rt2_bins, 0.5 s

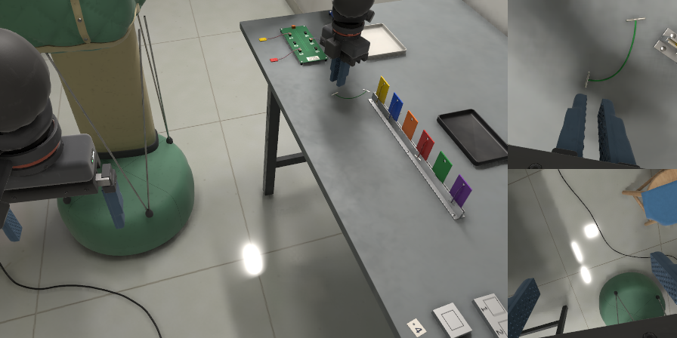R 872 132 258, 0 0 -100, 0 -100 0, 110. L 382 651 57, 0 1 -100, 91 42 1, 13. Camera 1208 295 695, -66 12 -74, 17 99 2

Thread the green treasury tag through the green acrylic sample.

0 128 128 128 128 128 128 0 127 123 113 128 128 130 224
